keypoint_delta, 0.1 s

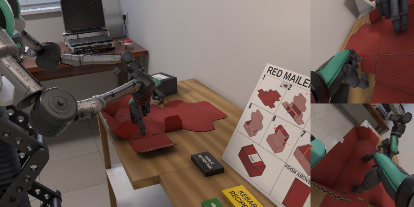R -97 528 1149, 7 100 4, -29 -2 96, 96, tips 16 -9 123, 24 103 125, 7 103 125, -10 40 66, -22 39 59. L -47 541 1364, 9 99 -7, -80 12 59, 30, tips 16 -16 107, 16 -78 107, 6 -44 74, -10 -40 66, -22 -39 60. Base. Camera 543, -3 36 93, 100 8 0

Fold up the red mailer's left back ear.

R498511499497498501500501493t502503501i500500500m501498501r500500500l500500499 L499506498498500504505499499t500500500i500500500m500500500r500500500l500500500 B500500500
